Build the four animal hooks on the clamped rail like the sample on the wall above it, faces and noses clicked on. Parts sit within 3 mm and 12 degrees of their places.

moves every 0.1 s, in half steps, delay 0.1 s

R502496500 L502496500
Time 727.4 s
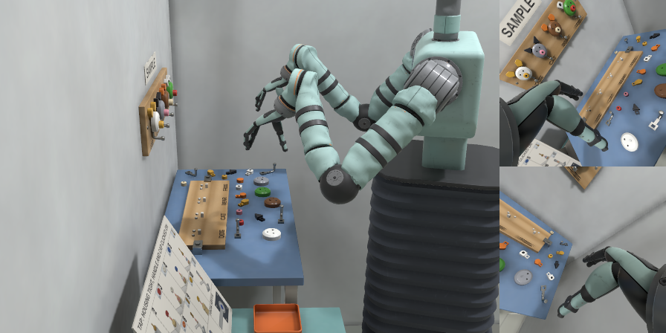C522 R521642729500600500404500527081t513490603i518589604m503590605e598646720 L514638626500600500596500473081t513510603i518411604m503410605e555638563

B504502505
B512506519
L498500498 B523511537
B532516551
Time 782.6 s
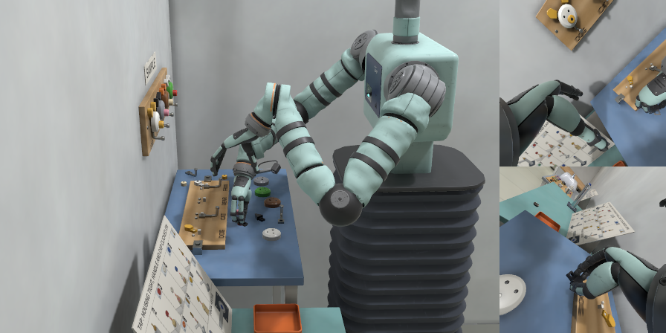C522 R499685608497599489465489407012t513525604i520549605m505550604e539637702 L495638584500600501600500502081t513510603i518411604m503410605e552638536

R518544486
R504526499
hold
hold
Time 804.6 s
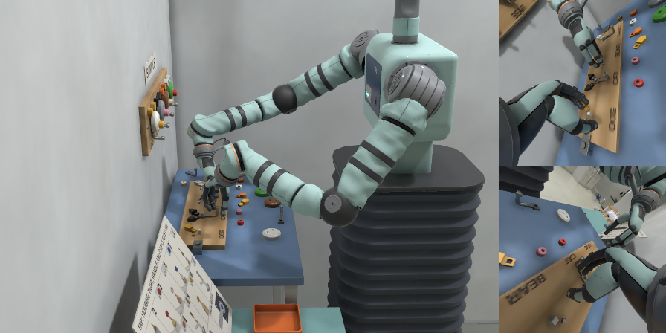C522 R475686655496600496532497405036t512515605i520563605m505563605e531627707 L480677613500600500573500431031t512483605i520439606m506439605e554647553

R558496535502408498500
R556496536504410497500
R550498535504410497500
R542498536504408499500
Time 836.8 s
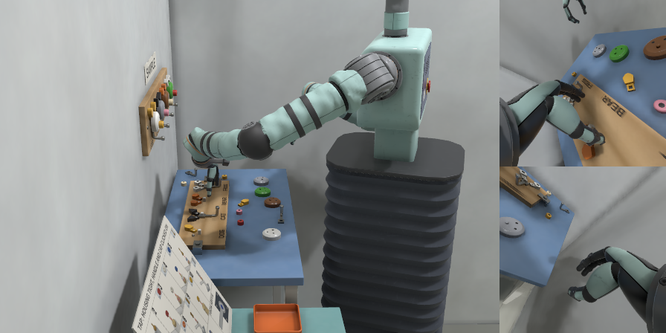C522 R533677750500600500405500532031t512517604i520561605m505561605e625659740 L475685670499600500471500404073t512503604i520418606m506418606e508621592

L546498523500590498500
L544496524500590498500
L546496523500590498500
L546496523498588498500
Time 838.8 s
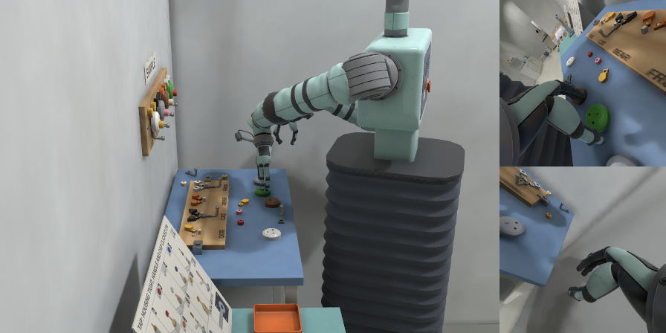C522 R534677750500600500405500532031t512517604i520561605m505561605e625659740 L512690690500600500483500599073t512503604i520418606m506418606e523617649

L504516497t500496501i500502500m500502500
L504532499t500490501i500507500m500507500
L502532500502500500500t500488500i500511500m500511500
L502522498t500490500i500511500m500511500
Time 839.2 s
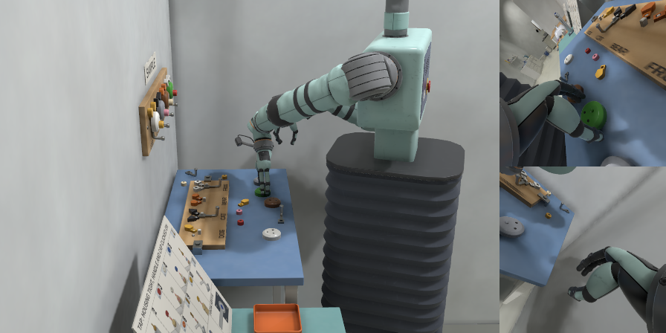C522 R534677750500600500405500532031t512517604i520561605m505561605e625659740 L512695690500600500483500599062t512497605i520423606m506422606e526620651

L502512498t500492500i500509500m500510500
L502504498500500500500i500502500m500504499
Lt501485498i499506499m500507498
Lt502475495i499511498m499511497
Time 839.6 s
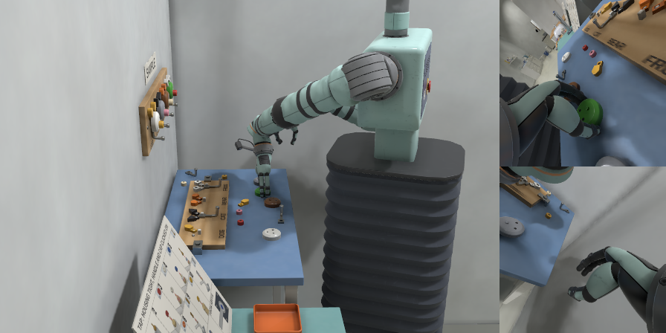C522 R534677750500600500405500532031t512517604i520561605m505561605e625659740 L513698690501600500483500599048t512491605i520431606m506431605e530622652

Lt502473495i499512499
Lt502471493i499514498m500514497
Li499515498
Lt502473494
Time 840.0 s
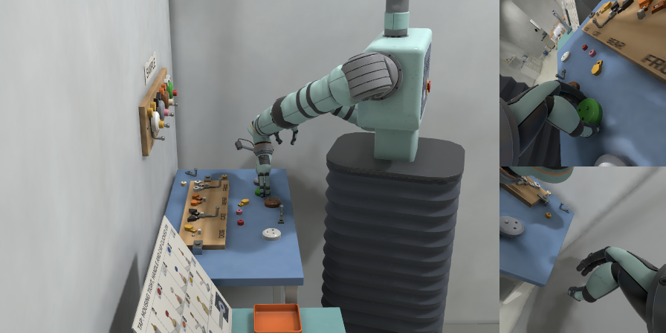C522 R534677750500600500405500532031t512517604i520561605m505561605e625659740 L513698690500600500483500599045t513489605i520432605m505432605e529622652

Lt501475494i499513498m500513497
Lt501477495i499512498m500511498
L501498496t501481497i499509499m500509499
L501482496t501483498m500508499
L499460496500498500500t501484498i499507500m500507499
L498432498500488500500t501485498
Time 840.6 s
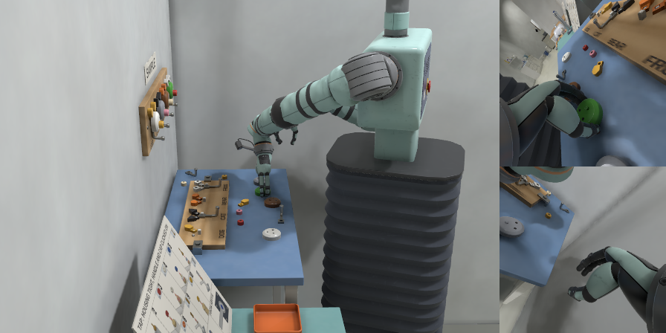C522 R534677750500600500405500532031t512517604i520561605m505561605e625659740 L512696690500600500483500599045t512490605i520432605m505432605e526620650

L494414499500472500500
L487432498500448500500t501482497i499509499m500509498
L484464499500426498500t501480497i499510499m500510498
L482486502500416498500t501479497i499511499
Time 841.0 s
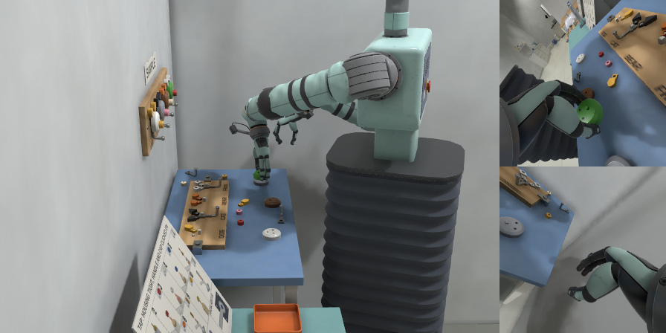C522 R534677750500600500405500532031t512517604i520561605m505561605e625659740 L510682690500600501455499589045t513490604i520432606m506432605e519612647

L482494502500414500500
L482496502500416500500
L480496500502416500500
L478498500502416500500
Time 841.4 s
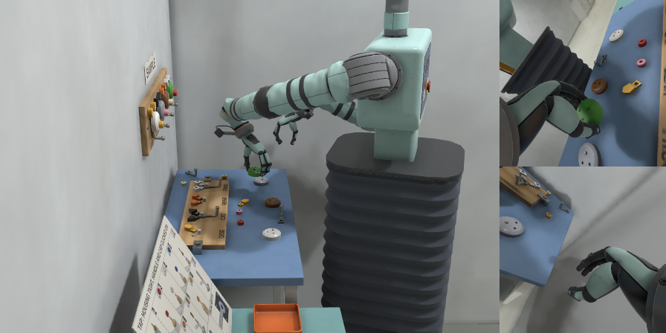C522 R534677750500600500405500532031t512517604i520561605m505561605e625659740 L506681692500600500414500551045t512490605i521432606m506432605e517612645

L473498499500416500500
L465498499500416500500
L457496500502418502500
L449496500502418502500t502481497i498510499
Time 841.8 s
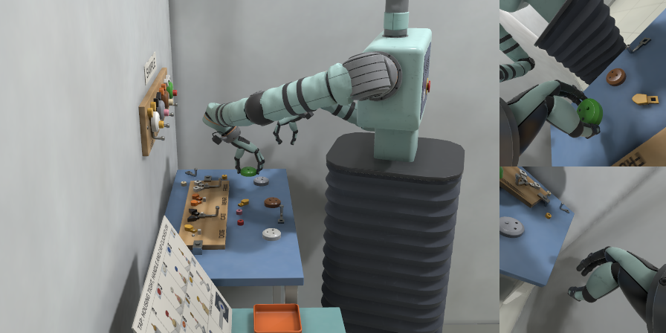C522 R534677750500600500405500532031t512517604i520561605m505561605e625659740 L500681692500600499401500489045t512490605i521432606m506432605e511614634

L441496500502416502500
L437498501502418502500e482496453
L435498501502418502500t502479496i499511498
L435498501502418502500
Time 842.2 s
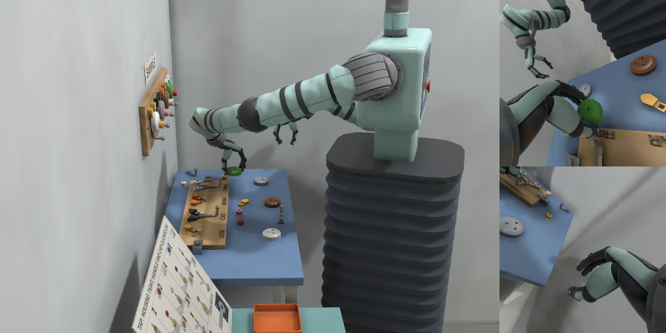C522 R534677750500600500405500532031t512517604i520561605m505561605e625659740 L487681693500600499426500432045t513490605i520432606m506432605e507614623

L437500501500418502500
L439506500500422502500
L443514501503430504500e494492491
L464524501503450504500t501480497i499510499
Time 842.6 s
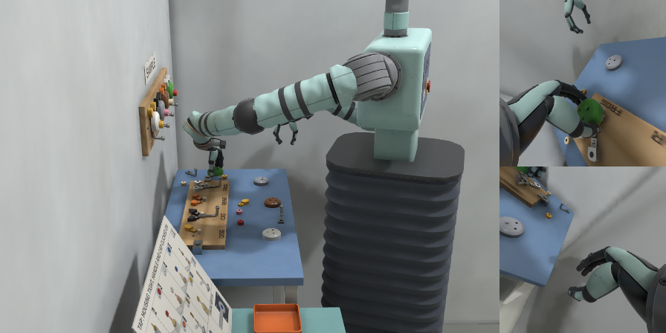C522 R534677750500600500405500532031t512517604i520561605m505561605e625659740 L473682693501600499480499402045t513490604i520432605m506432605e505613616

L482526500500474502500
L496518499500490502500t500481497m500509498
Lt500482497
L502498498i498509499
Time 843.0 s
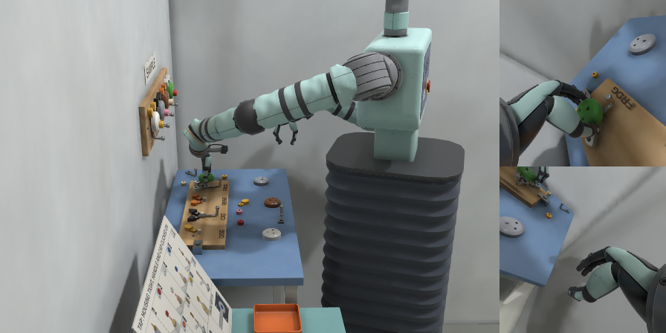C522 R534677750500600500405500532031t512517604i520561605m505561605e625659740 L467687694501600500505500400045t513490604i520432605m506432605e505614617

hold
hold
L504502499500498500500t501481497i499510499
L504506501
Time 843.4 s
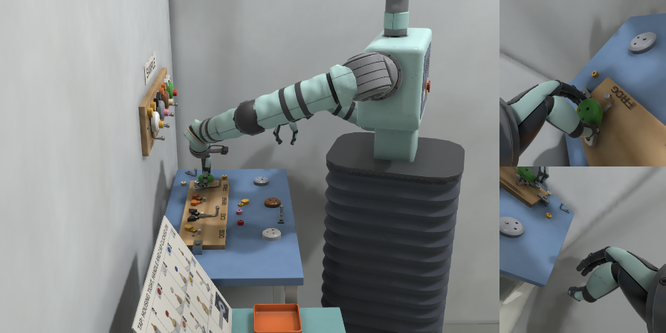C522 R534677750500600500405500532031t512517604i520561605m505561605e625659740 L467687694500600500505500400045t512490604i520432605m505432605e505614617

L502508500500498500500
L502508498
L502510498
L502512500
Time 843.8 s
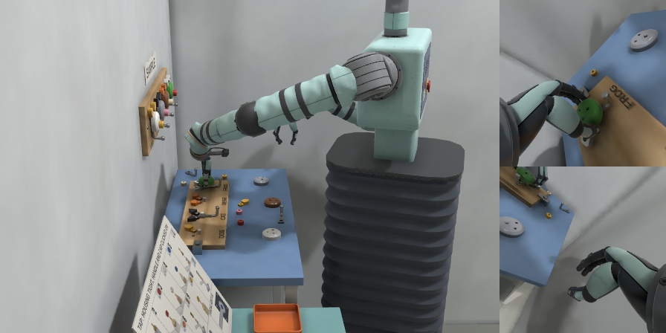C522 R534677750500600500405500532031t512517604i520561605m505561605e625659740 L467690694500600500506500400045t512490604i520432605m505432605e506615618

L502510500
L502504498
L502500498
hold
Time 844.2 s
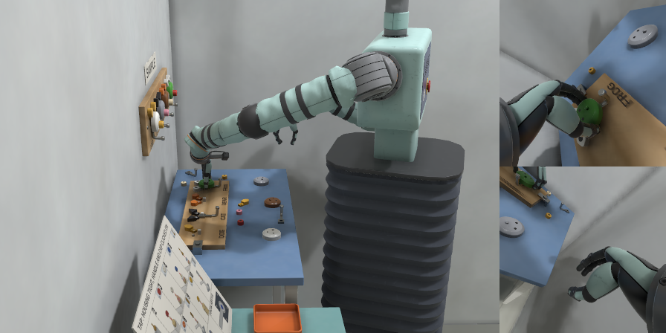C522 R534677750500600500405500532031t512517604i520561605m505561605e625659740 L467692694500600500506500400045t512490604i520432605m505432605e507617619

hold
L502500498t503470493i498515498m500515497
L502502498t504459486i498521496m499520494
L504510499t504458485i498522495m499521494
L504518497i498523495
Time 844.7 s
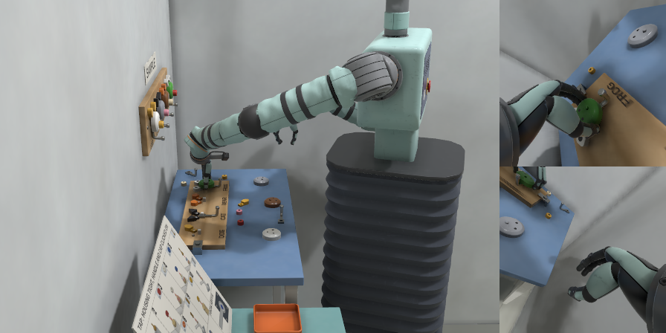C522 R534677750500600500405500532031t512517604i520561605m505561605e625659740 L467693694500600501506501400044t512489604i520433605m505433605e508618620

L502524498t505458484i498522495m500521494
L502528498m500521493
L502526498
L502522498
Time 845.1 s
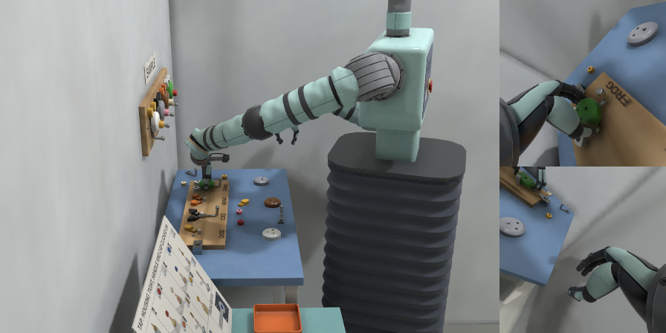C522 R534677750500600501405500532031t512517604i520561605m505561605e625659740 L467694694500600501507501400043t512490604i521434605m505434604e509619622

L502510498
R496498501 L503498495
L501492496t505457485i497520496m500519495
L502486498t504459486
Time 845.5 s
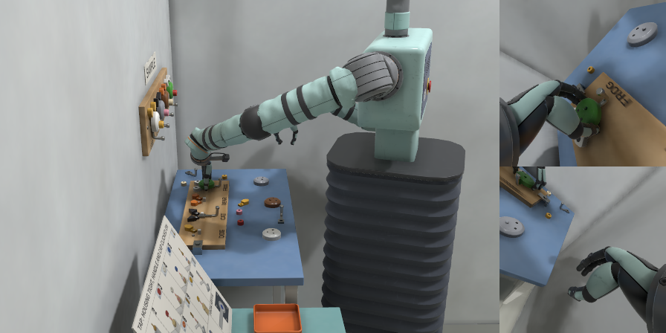C522 R533677750500600500405500532031t512517604i520561605m505561605e625659740 L467693694500600500506500400044t512490604i521434605m504434604e508619620

L504486497
Lt504461488i498520496
Lt504463489i498519496m500519495
hold
Lt503465490i497518497m501518495
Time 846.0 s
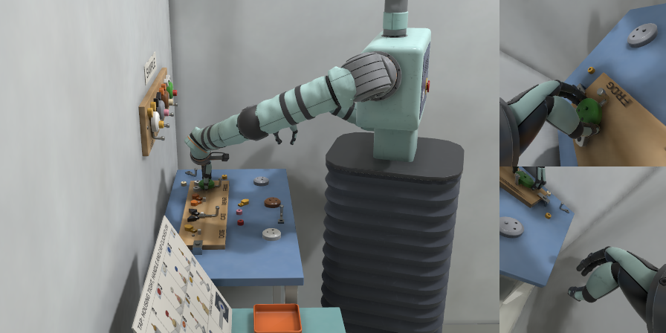C522 R533677750500600500405500532031t512517604i520561605m505561605e625659740 L467693694500600501506501400044t512490604i521433605m505433605e507618619

hold
Lt503466491i498517497m500517495
Lt503467491
Lt502474495i498513498m500513497
Lt500491499i499504499m501504499
L502492498498498500500t500501500i500499500m501500500
Lt500501500i500499500m500499500
L504494497500502500500t500501500i500498500m500498500
Lt500501500i500498500m500498500
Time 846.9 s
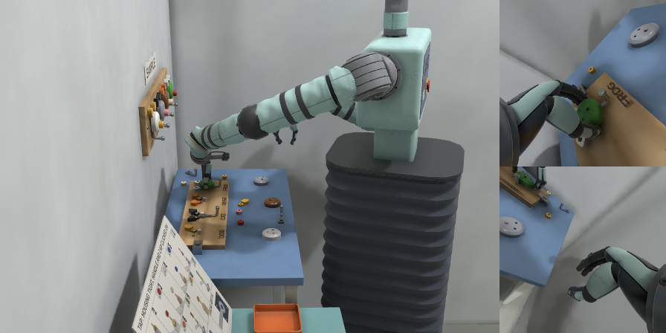C522 R534677750500600500405500532031t512517604i520561605m505561605e625659740 L467692694500600500507500400049t512493605i521431606m505431605e507618619

Lt500505499i500495500m500495500
L502496498t501508500i499491500m500490500
R501498496 L502492498t501505500i499494500m500492500
R501496484 L504472497i499498500m500497500
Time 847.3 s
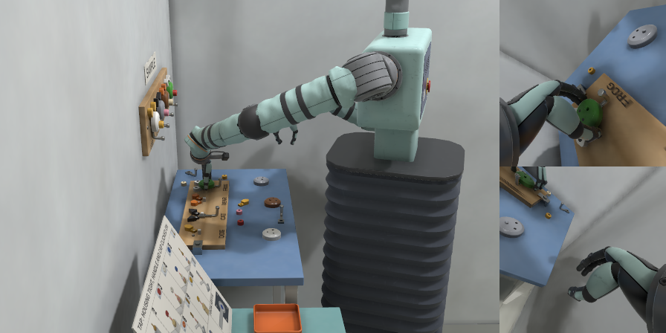C522 R533677750500600500405500532031t512517604i520561605m505561605e625659740 L467692694500600500506500400058t512497604i521426606m505426606e507618619

R499496465 L510450490t500499500m500502500
R496498440 L539436461e463432420
R492498422 L567436436500500500500t500499500
R494496430 L568456433
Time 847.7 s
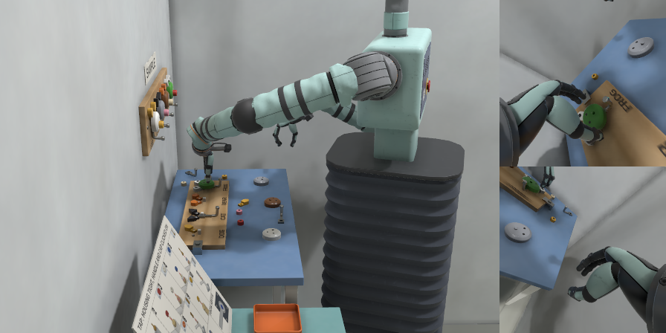C522 R533677743500600500405500532031t512517604i520561605m505561605e624660735 L470683691499600500506500400062t513499604i520424606m505424606e502609609

R496496452 L553478450t500499500
R498496478498500500500 L530490476
R499498496 L511496496
hold
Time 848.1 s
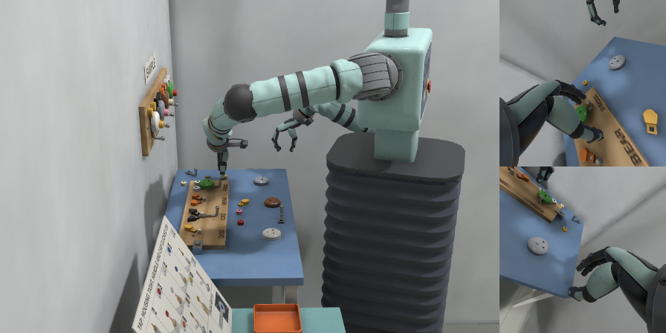C522 R532677732500600500405500532031t512517604i520561605m505561605e622662728 L481677680499600501506501400061t513498604i520424606m505424606e500598596

hold
hold
hold
R504496497 L504496497
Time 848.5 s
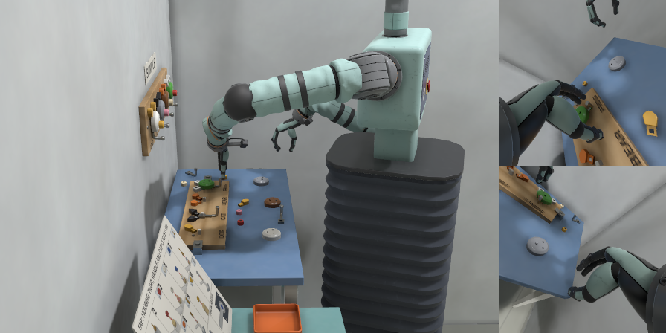C522 R531677732500600500405500532031t512517604i520561605m505561605e622662728 L481677681500600500506500400061t513498604i520424606m505424606e500599596

R504496499 L504496497
hold
hold
hold
hold
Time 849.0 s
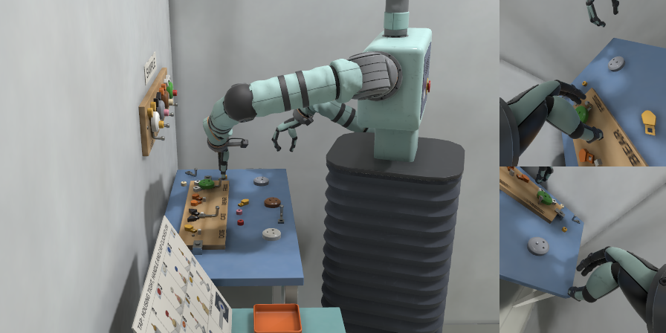C522 R532677732500600500405500532031t512517604i520561605m505561605e622662728 L481677681500600500506500400061t513498604i520424606m505424606e500598596

B504498500
B514491499
B525484498
B531481498
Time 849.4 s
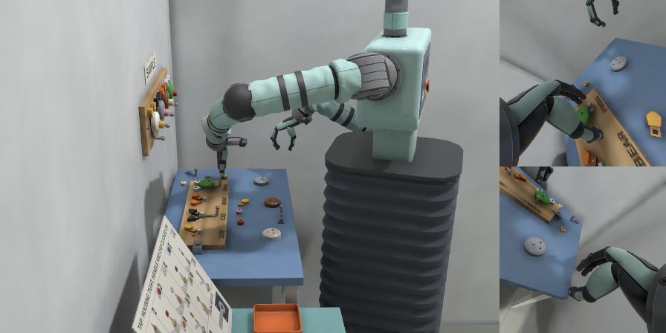C522 R530676734499600501405499532031t512517604i520561605m505561605e620662731 L480676683499600501506501400061t513498604i520424606m505424606e498599599

B529482498
B519488499
hold
hold
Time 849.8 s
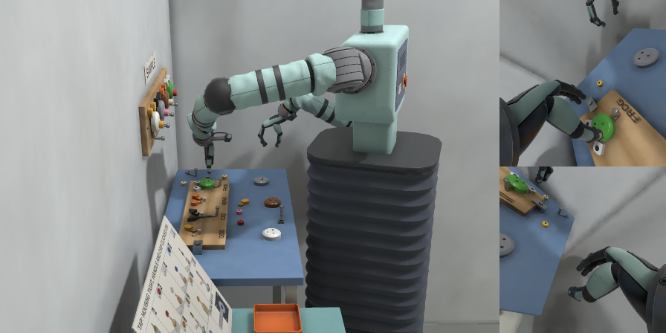C522 R520679748501600499405501533031t512517604i520561605m505561605e612662741 L469679697501600499505499400061t513498604i520424606m505424606e489599609

hold
hold
hold
hold
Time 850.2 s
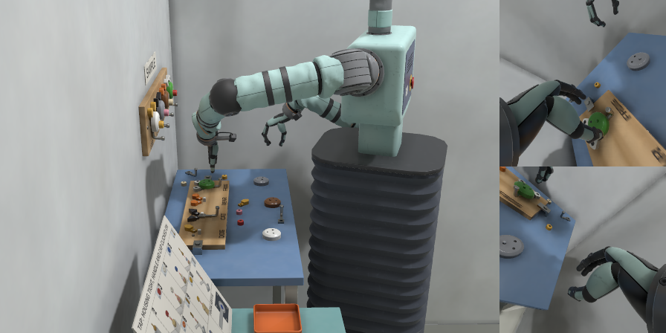C522 R523676744499600500405499533031t512517604i520561605m505561605e612662741 L472677693500600501505501400061t513498604i520424606m505424606e489598609

hold
hold
hold
hold
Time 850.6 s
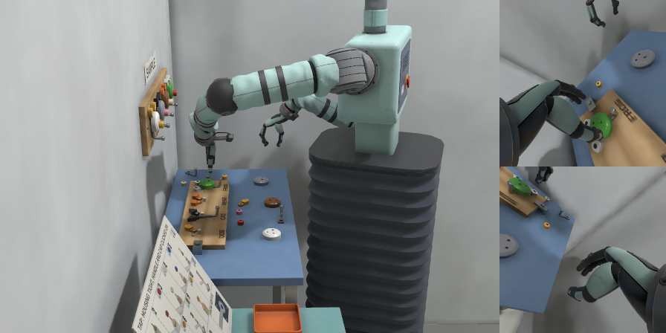C522 R521677746500600500405500533031t512517604i520561605m505561605e612662741 L471677695500600500505500400061t513498604i520424606m505424606e489598609

L515498503500510500500t500506500i500494500m500494500
L529502514500524500500
L552504524500544500500
L576502532500560500500
